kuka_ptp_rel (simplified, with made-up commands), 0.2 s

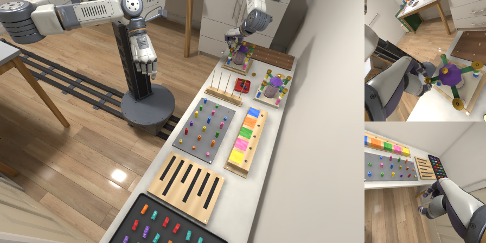R joints 97 54 -92 130 -121 91 -89, 485 -193 1010, 0 0 -100, 97 -26 0, 17, tips 15 24 125, 15 69 126, 6 43 74, -10 40 66, -22 39 60. L joints 99 45 -114 87 117 -104 -147, 469 302 918, 0 0 -100, 99 -10 0, 10, tips 15 -30 124, 15 -64 125, 7 -45 63, -10 -43 56, -22 -42 51. Torso joints 675. Base. Camera 1014 -471 1517, -44 38 -81, 61 79 4

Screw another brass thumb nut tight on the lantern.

R: PTP_REL {A1 0.08, A2 -0.14, A3 0.04, A4 0.03, A5 0.08, A6 0.15, A7 0.09}
R: GRIP(17.7)
L: PTP_REL {A1 -0.91, A2 3.42, A3 1.60, A4 -1.63, A5 5.92, A6 4.12, A7 12.87}
L: GRIP(13.9)
L: SET_thumb({thumb_x 0.1, thumb_y 1.5, thumb_z 0.2})
